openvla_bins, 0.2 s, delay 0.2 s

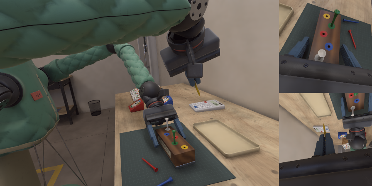R 144 -35 399, 39 53 75, -90 40 18, 4. L 98 152 497, 27 75 -60, -96 18 -20, 85. Camera 1163, -13 -96 -25

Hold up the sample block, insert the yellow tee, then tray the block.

128 128 128 128 128 128 0 128 128 128 128 128 128 108
